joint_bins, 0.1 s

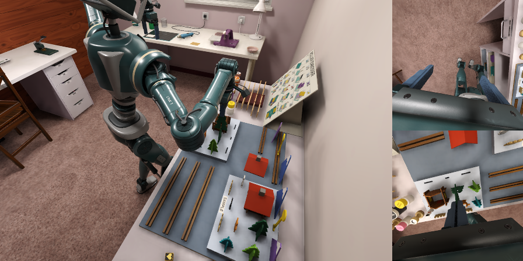R joints 101 113 -87 135 -84 103 88, 226 -428 1068, 0 -1 -100, -90 -43 0, 2. L joints -19 129 42 120 130 -86 49, 338 244 1201, 0 0 -100, 0 -100 0, 110. Torso joints 453. Base. Camera -295 -812 1601, 49 51 -71, 73 -69 0

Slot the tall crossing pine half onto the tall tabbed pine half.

125 129 124 129 124 123 127 1 128 128 128 128 128 128 128 255 129 128 128 128
